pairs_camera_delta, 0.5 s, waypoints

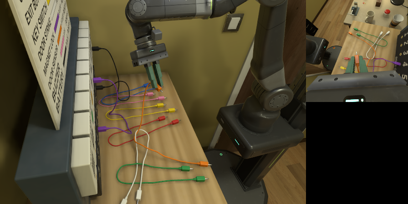R 14 -61 711, 27 94 21, -83 34 -45, 13. Camera 643, 7 -73 -68

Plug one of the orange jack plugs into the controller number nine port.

position x=-28 y=-69 z=+45 rotation rx=-2.7 ry=+32.3 rz=+30.0 grip=-12
